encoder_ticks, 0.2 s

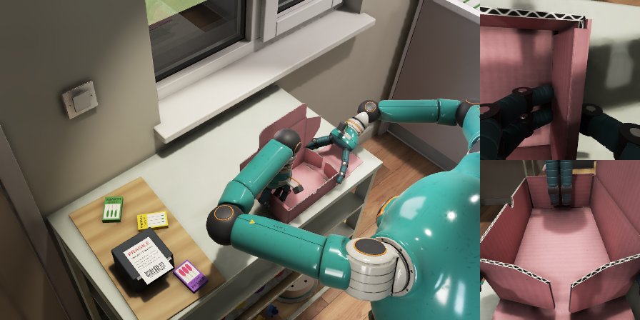R joints 55 65 -43 101 135 -50 10, 464 -92 47, -4 93 -37, 100 4 0, 126, tips 0 -79 144, 12 80 144, -12 77 145. L joints 93 47 -66 106 80 -101 -12, 460 114 31, -1 16 -99, -1 99 16, 8, tips 0 12 144, 12 -13 145, -12 -13 145. Torso joints 410. Base. Camera -142 800 1242, 49 -45 -75, -66 -75 2
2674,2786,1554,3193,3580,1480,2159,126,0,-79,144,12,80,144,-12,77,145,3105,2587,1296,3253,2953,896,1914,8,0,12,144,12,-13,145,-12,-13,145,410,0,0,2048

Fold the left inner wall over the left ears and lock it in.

2676,2783,1552,3191,3579,1476,2158,125,0,-75,145,12,76,146,-12,74,147,3106,2587,1297,3253,2955,895,1914,0,0,8,143,12,-12,145,-12,-12,145,410,0,0,2048
